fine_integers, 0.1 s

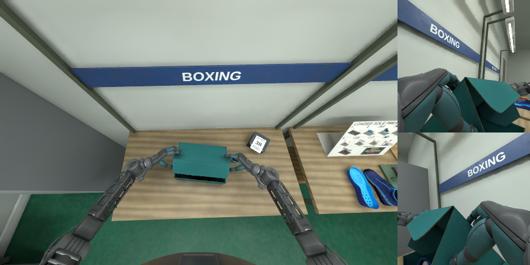R 368 -151 241, 3 87 -50, 76 30 57, 49, tips 15 2 126, 15 90 127, 6 43 71, -10 40 63. L 380 117 250, -9 -87 -49, -71 40 -58, 77, tips 14 -1 124, 21 -93 125, 4 -92 125, -13 -92 122. Base. Head 0 66. Camera 220 0 977, 41 0 -91, 0 -100 0
36808,-15108,24053,-10332,-21848,-12859,4937,1495,226,12587,1528,8983,12684,629,4343,7117,-984,4031,6279,37954,11713,25010,8621,-22106,12345,7675,1449,-65,12388,2118,-9265,12483,401,-9216,12523,-1279,-9205,12185,0,0,0,16,11490

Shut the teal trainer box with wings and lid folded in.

35653,-15516,21745,-9951,-22457,-13286,4563,1495,526,12587,1528,8683,12684,629,4344,7017,-983,4115,6285,36609,12110,22801,8308,-22652,12827,7660,1554,0,12347,2118,-9165,12583,402,-9194,12514,-1275,-9236,12183,-6,-6,0,9,11489
